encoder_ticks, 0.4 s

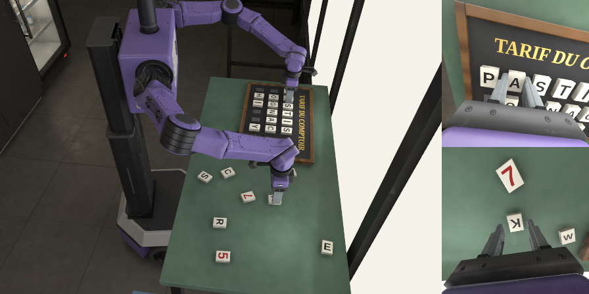R joints 134 69 22 98 -57 -75 43, 467 -453 862, 0 0 -100, 9 100 0, 48. L joints 91 13 69 60 77 86 8, 607 80 851, 0 0 -100, -20 -98 0, 32. Torso joints 741. Base. Camera 236 -1225 1896, 4 70 -72, 100 -5 1
3576,2837,2299,3161,1402,1200,2532,48,3089,2199,2831,2732,2923,3031,2138,32,741,0,0,2048

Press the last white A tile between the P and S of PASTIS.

3562,2825,2306,3150,1411,1205,2527,48,3062,2184,2828,2697,2924,3016,2127,0,740,0,0,2048
